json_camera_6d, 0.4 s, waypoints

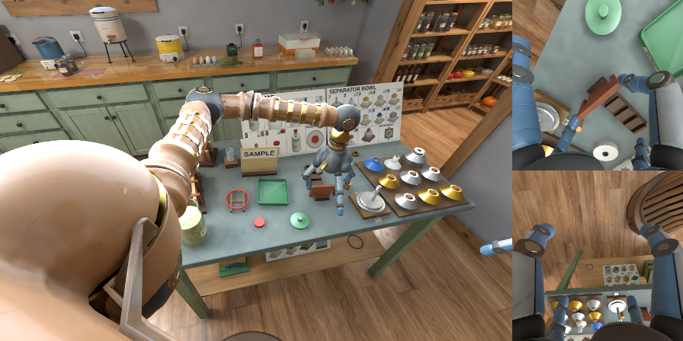R 607 225 418, 0 72 70, -79 -42 44, 195, tips 0 -110 179, 109 0 179, 0 109 179, -109 0 179. L 269 58 811, 0 76 65, -100 5 -5, 106, tips 0 62 179, 139 0 163, 0 -63 179, -140 0 163. Base. Head 37 44. Camera 685, 0 -72 -70
{"right": {"position": [0.607, 0.225, 0.418], "rotation": [-0.607, 0.553, -0.570, -0.795, -0.422, 0.437], "gripper": 0.195, "thumb": [0.000, -0.110, 0.179], "index": [0.109, 0.000, 0.179], "middle": [0.000, 0.109, 0.179], "ring": [-0.109, 0.000, 0.179]}, "left": {"position": [0.269, 0.058, 0.811], "rotation": [0.076, 0.652, -0.755, -0.997, 0.053, -0.055], "gripper": 0.106, "thumb": [0.000, 0.062, 0.179], "index": [0.139, 0.000, 0.163], "middle": [0.000, -0.063, 0.179], "ring": [-0.140, 0.000, 0.163]}, "base": [0.000, 0.000, 0.000], "head": [0.652, 0.768]}

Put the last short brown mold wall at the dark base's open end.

{"right": {"position": [0.607, 0.225, 0.418], "rotation": [-0.607, 0.555, -0.569, -0.795, -0.421, 0.437], "gripper": 0.195, "thumb": [0.000, -0.110, 0.179], "index": [0.109, 0.000, 0.179], "middle": [0.000, 0.109, 0.179], "ring": [-0.109, 0.000, 0.179]}, "left": {"position": [0.267, 0.005, 0.760], "rotation": [0.118, 0.656, -0.745, -0.993, 0.082, -0.085], "gripper": 0.091, "thumb": [0.000, 0.039, 0.173], "index": [0.127, 0.000, 0.171], "middle": [0.000, -0.030, 0.170], "ring": [-0.130, 0.000, 0.170]}, "base": [0.000, 0.000, 0.000], "head": [0.652, 0.768]}
